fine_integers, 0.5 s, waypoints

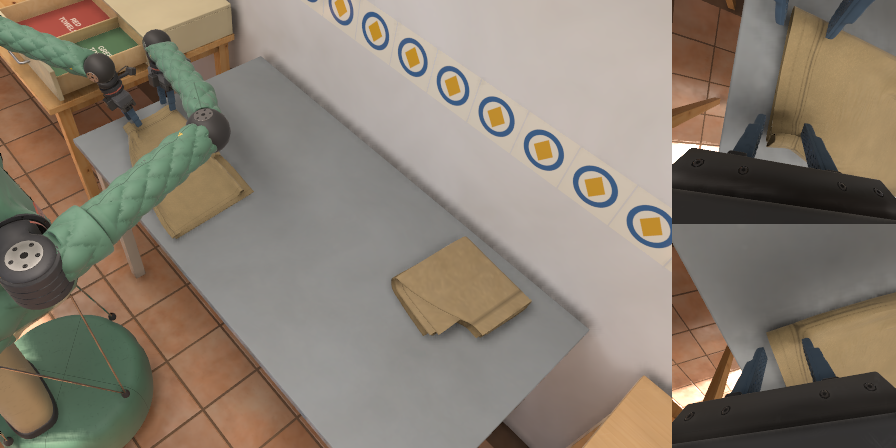R 703 337 39, -10 -21 -97, 3 -98 21, 50. L 573 331 40, 23 -20 -95, 4 -98 21, 50. Base. Camera 54 -1116 1389, 45 42 -79, 76 -65 9
70296,33723,3899,29263,339,-1568,4959,57322,33112,4030,29161,924,3323,4988,0,0,0

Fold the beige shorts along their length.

70165,33624,1483,29266,337,-1548,4959,57269,33023,1567,29161,931,3311,4988,19,-7,-1
